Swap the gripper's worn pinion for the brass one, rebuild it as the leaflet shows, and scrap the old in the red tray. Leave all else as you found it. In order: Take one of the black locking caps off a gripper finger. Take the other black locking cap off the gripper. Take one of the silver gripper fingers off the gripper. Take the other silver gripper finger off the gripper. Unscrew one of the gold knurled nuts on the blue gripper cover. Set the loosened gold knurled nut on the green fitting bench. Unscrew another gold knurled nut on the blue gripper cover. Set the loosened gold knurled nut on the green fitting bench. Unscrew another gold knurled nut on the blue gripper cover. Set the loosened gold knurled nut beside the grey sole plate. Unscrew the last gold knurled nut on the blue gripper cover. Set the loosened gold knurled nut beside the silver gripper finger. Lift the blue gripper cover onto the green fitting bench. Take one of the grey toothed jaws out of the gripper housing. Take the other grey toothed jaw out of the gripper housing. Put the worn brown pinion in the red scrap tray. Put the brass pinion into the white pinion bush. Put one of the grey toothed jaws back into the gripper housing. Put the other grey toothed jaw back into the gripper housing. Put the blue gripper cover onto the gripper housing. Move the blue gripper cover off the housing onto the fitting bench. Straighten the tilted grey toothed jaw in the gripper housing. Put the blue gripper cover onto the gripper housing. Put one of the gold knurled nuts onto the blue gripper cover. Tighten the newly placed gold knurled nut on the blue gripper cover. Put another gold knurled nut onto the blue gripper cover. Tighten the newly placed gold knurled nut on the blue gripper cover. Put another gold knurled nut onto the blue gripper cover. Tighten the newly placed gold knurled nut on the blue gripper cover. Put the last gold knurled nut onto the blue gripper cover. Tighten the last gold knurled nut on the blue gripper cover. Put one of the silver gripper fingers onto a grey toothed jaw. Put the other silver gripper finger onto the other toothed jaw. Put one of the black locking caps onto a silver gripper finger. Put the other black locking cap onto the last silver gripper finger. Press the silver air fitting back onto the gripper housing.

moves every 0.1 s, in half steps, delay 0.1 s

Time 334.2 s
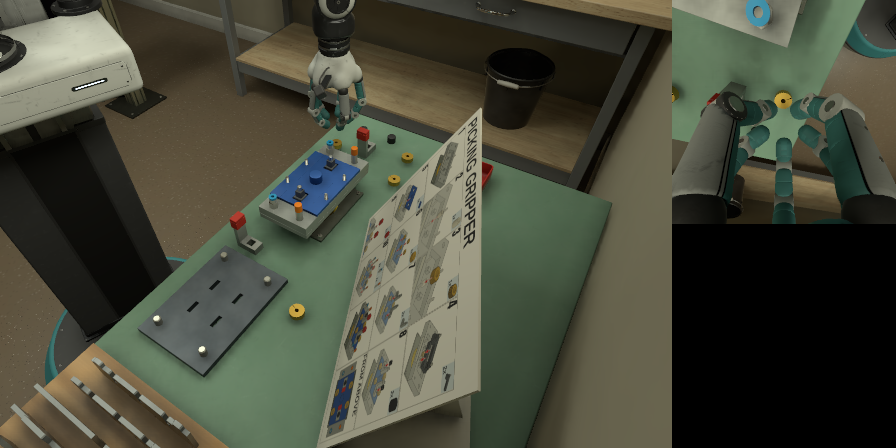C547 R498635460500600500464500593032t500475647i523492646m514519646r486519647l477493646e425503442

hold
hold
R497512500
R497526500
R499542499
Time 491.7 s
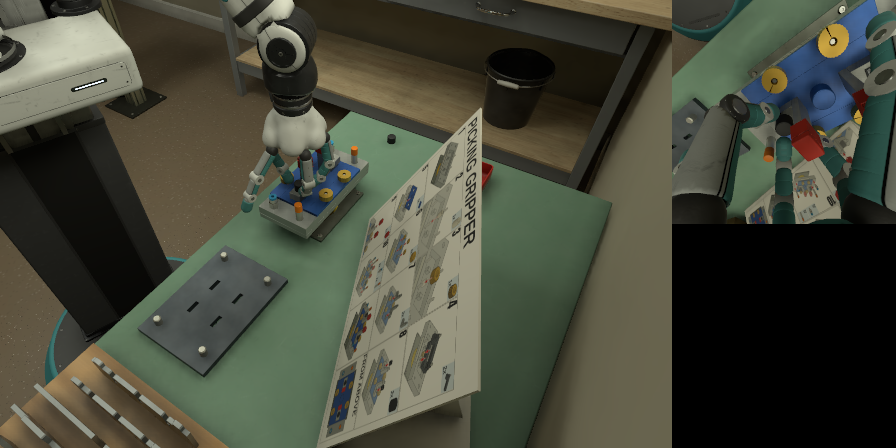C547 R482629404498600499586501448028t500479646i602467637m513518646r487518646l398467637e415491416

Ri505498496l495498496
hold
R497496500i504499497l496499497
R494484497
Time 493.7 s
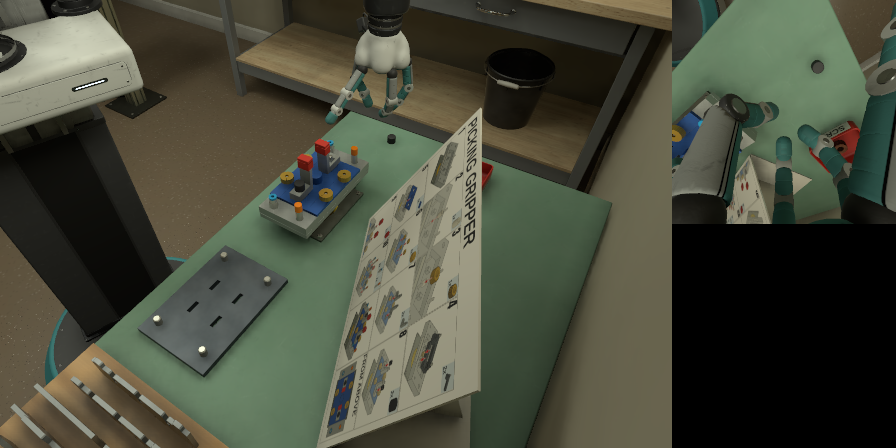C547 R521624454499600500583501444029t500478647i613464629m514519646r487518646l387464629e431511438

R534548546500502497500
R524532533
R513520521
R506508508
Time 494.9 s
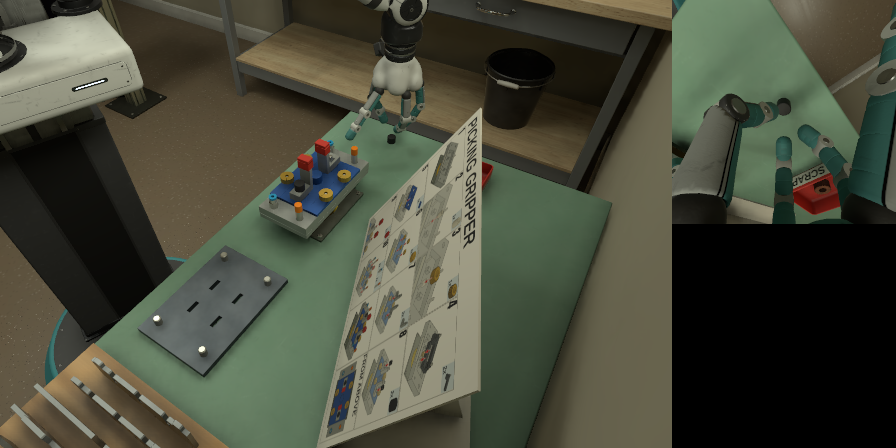C547 R529640464500600500582500443029t500478647i613464629m514519646r487518646l387464629e439533444

R497532500
R497520500
R496514499t500502500m499499500r501499500
Rt500505500m497496500r503496500
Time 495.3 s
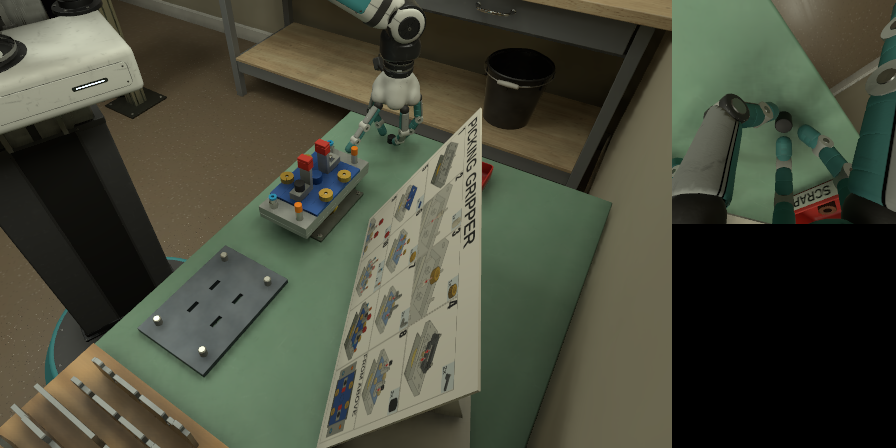C547 R529649465500600500582500443029t500478647i613464629m514519646r487518646l387464629e440539444

R497500500
R497498500t500505500m497496500r503496500
Rt500505500m497496500r503496500
Rt500505500m497496500r503496500
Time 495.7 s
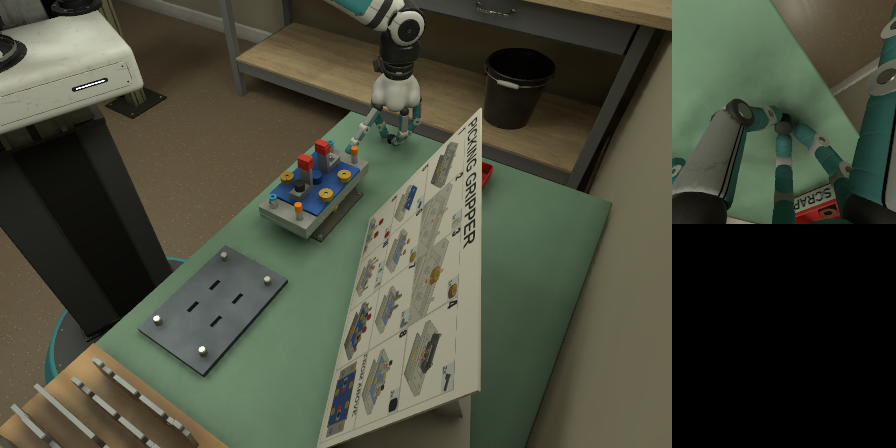C547 R529650464500600500582500443019t500483647i613464629m511515647r490514647l387464629e441539444

Rt500500499m497496500r500499500
Rt500504498m498497498r502497498
Rt500511494i497501502m495492495r506491494l503501502
Rt500518490i494502505m492489491r510487491l506502505
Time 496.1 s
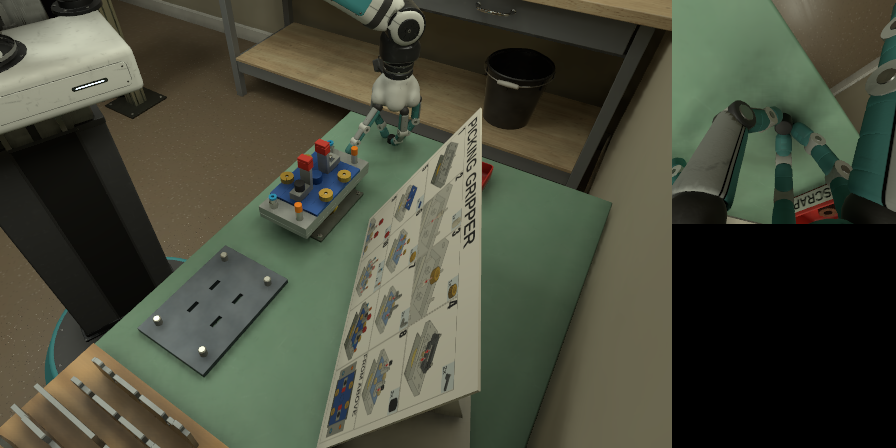C547 R529650464500600500582500443015t500484647i613464629m509512647r490513647l387464629e441539444

Rt500514492i494502505m493491493r508490493l506502505
Ri494502505l506502505
Ri494502505l506502505
Ri494502505r507489493l506502505
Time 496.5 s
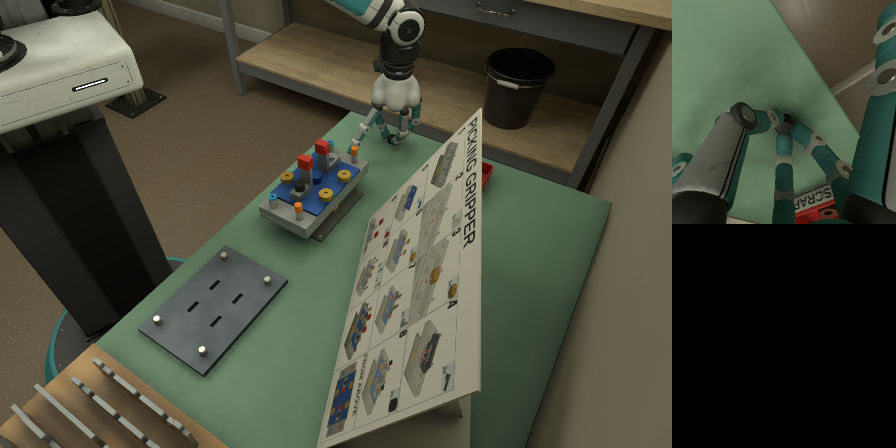C547 R529650464500600500582500443013t500486646i606466635m509512646r491512647l394466635e441539444

Ri494502504m493491494l506502504
R497494500i494502504l506502504
R497482500i493502504l507502504
R494466497i493502504l507502504
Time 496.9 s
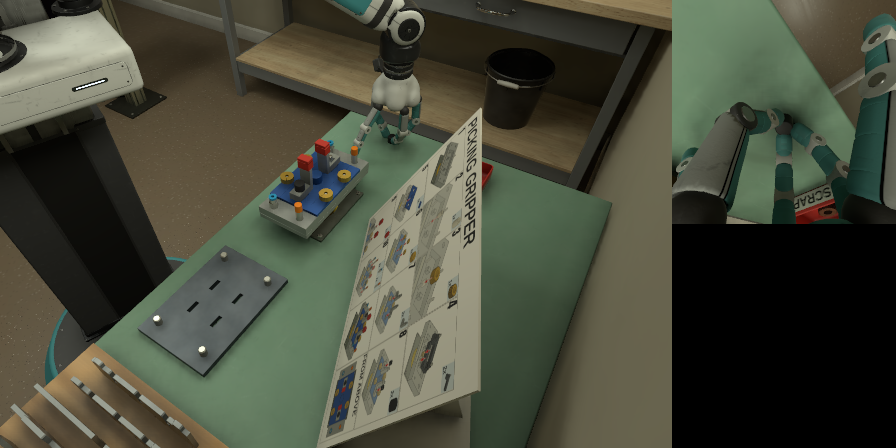C547 R529649464500600500582500443013t500486646i599468640m509512646r491512647l401468640e440539444

R481442482i494502503l507502504
R469418466i495502503l506502503
R460402455t500514492i496501502
R452398449t500515490i496501502m491489492r509487491l503501501
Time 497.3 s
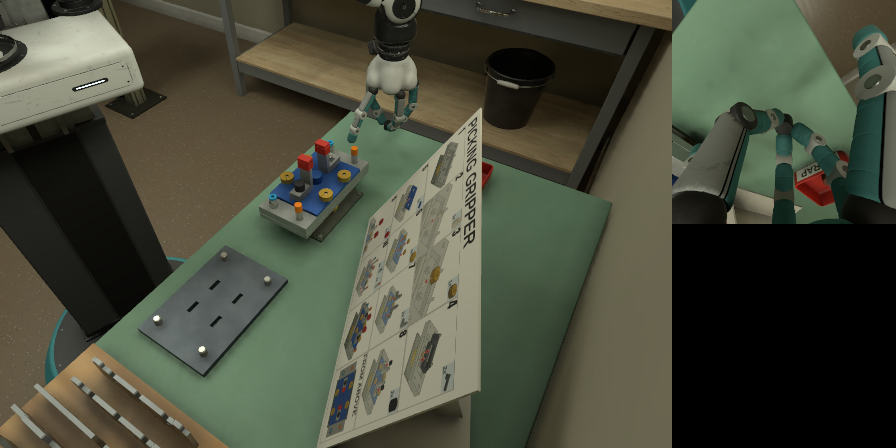C547 R526638460500600500582500443013t500486646i593470643m509512646r491512647l408470644e437526442

R446404441t500517489m490488491r510486490
R441416434t500518489m490487491r510485490
R431450421r510485489
R424482412
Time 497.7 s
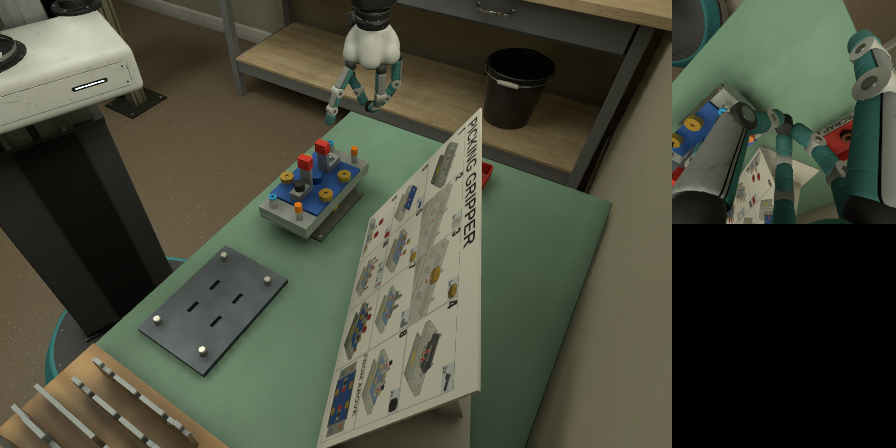C547 R515617447501600500582500443012t500487646i589471645m509512646r491512647l411471645e426504435

R427496417
R438498431
R457498452
R472498471
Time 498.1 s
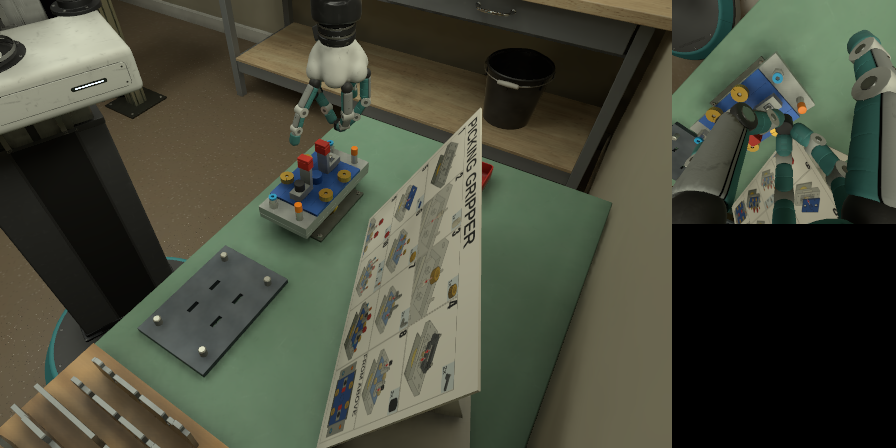C547 R499615428500600500582500443012t500487646i589471645m509512646r491512646l411471645e417492427

R485498486
hold
hold
hold
R496512502t500520487m488485489r511483488
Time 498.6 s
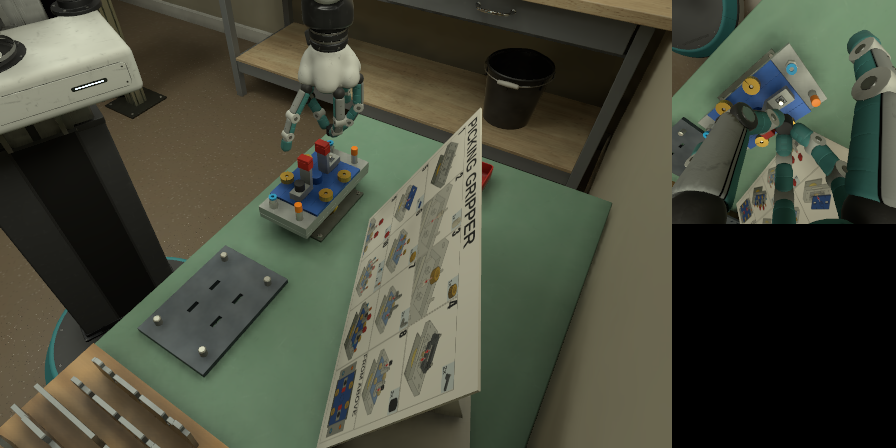C547 R497615425500600500582500443012t500487646i589471645m509512646r491512646l411471645e415491425

R494528500t500522485m487484487r513481486
R496540499499500499500t500523484m487483486r513481485
R494544497t500521486m489485488r512483487
R493536496t500519487m489486489r511484488
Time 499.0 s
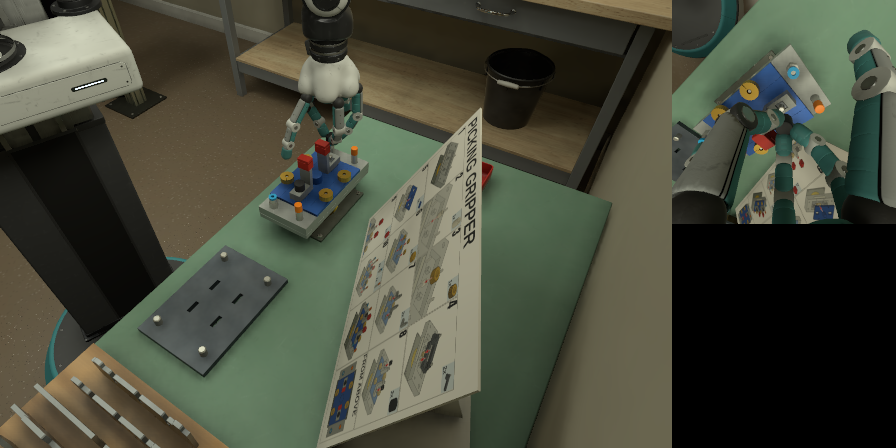C547 R496621425500600500582500443012t500487646i589471645m508512646r491512646l411471645e418493425

R494522495t500516490m491489492r510486490l501500501
R494512497
R496510499
R497510500
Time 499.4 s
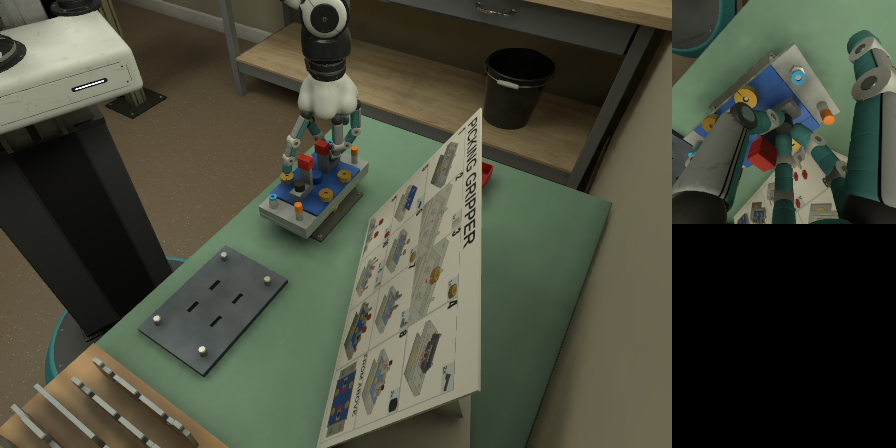C547 R496627424500600499582500443012t500487646i589471645m508512646r491512646l411471645e420495425

R497508500
hold
Rt500517489m491487491r510485489l499500499
Rt500520487m489486489r511483488
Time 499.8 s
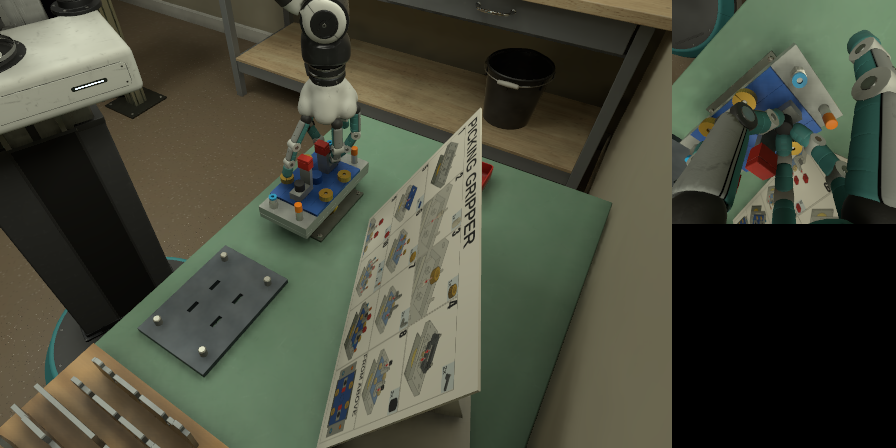C547 R496629424500600499582499443012t500487646i589471645m508512646r491512646l412471646e421496425

Rt500522485m488484487r513482486
Rt500526481m485480484r515478482
R497504500t500531475m483477479r518474477
R497508500t500532474m482476478r519474476
R497512500
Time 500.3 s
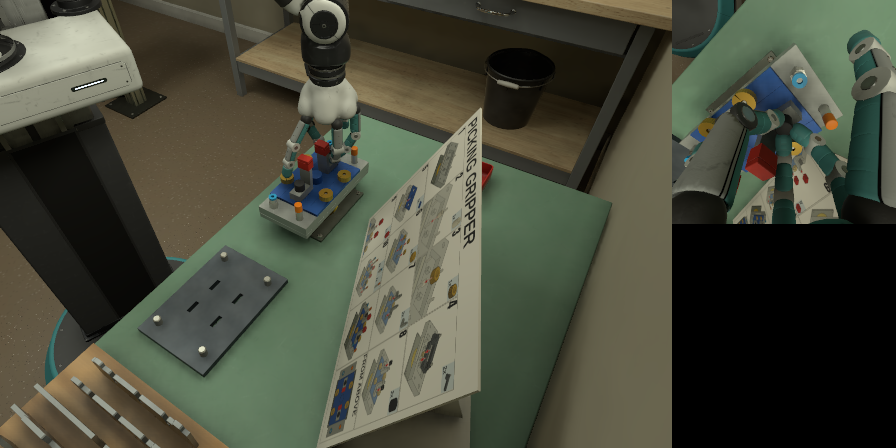C547 R496629424500600499582499443011t500487646i589471645m508512646r491512646l411471645e421496425

R497514500
R496514502
hold
R496512499500500500500
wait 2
